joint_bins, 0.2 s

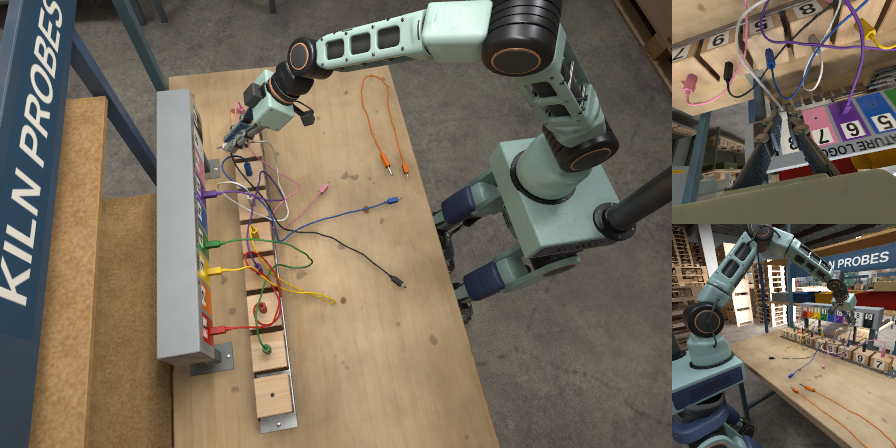R joints -1 37 -29 93 67 29 110, 711 -177 219, 64 -1 -77, 1 100 0, 12. Torso joints 383. Base. Camera 614 405 1008, -11 -40 -91, -98 17 4

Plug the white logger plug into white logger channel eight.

127 137 126 114 123 132 139 0 128 128 128 128
